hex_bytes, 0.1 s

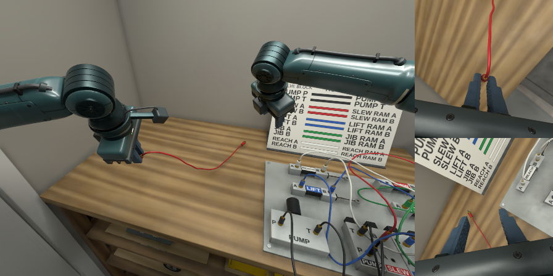R 192 248 472, 32 82 48, 45 31 -84, 50. L -171 283 339, 0 91 40, 1 40 -91, 11. Base. Head 0 34. Camera 1343, 0 56 83, 100 0 0

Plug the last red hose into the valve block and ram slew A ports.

8008008008008008008BC800800800800800800FF880C7D9836800800
